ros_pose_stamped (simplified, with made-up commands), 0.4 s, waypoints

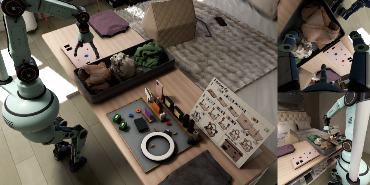R 317 -138 1085, 0 0 -100, 0 100 0, 142, tips 0 -82 147, 71 41 147, -71 41 147. Base. Camera -483 -1179 2098, 53 42 -74, 62 -78 -1
pose: {position: {x: 0.3168, y: -0.1376, z: 1.0846}, orientation: {x: 0.000, y: 1.000, z: 0.000, w: 0.000}}
gripper: {position: 0.1421}
thumb: {thumb_x: 0.0000, thumb_y: -0.0818, thumb_z: 0.1467}
index: {index_x: 0.0707, index_y: 0.0408, index_z: 0.1467}
middle: {middle_x: -0.0707, middle_y: 0.0407, middle_z: 0.1467}
base: {forward: 0.0000, left: 0.0000, turn_left: 0.000}

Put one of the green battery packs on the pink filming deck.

pose: {position: {x: 0.3169, y: -0.1379, z: 1.0845}, orientation: {x: 0.000, y: 1.000, z: 0.000, w: 0.000}}
base: {forward: 0.0046, left: -0.0659, turn_left: 0.000}
